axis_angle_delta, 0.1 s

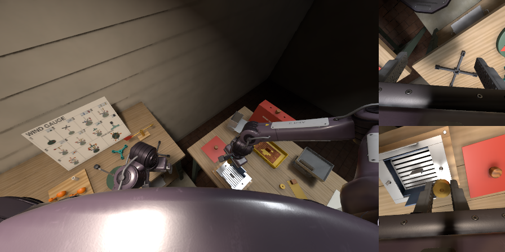R 349 -218 133, 0 0 -100, 87 49 0, 27. L 269 148 234, 0 0 -100, 0 100 0, 110. Base. Camera 123 0 843, 54 1 -84, 1 -100 0

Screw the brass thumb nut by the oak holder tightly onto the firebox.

right position: -0.5 0.6 0.0; rotation: 0.00 0.12 0.99 4.5; gripper: 1.5
left position: 0.0 0.0 0.0; rotation: -0.63 -0.77 0.07 0.1
base: 0.0 0.0 0.0
